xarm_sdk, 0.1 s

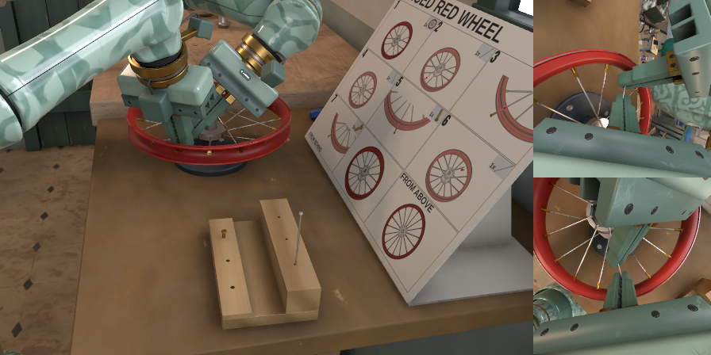R 541 131 76, 3 34 -94, 100 -7 0, 3. L 543 167 80, -58 -42 -70, -74 -10 67, 0. Base. Camera 806 -490 406, -19 84 -50, 97 24 3
right.set_servo_cartesian([540.7, 130.6, 75.7, 179.8, -20.2, 85.9])
right.set_gripper_position(20)
left.set_servo_cartesian([543.1, 167.4, 80.1, 136.3, -14.8, -68.9])
left.set_gripper_position(2)
base.move(0.0, 0.0, 0.0)

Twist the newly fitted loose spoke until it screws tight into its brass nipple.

right.set_servo_cartesian([540.5, 129.8, 75.0, 179.9, -20.1, 85.9])
right.set_gripper_position(0)
left.set_servo_cartesian([543.0, 167.6, 79.6, 145.3, -18.5, -73.9])
left.set_gripper_position(0)
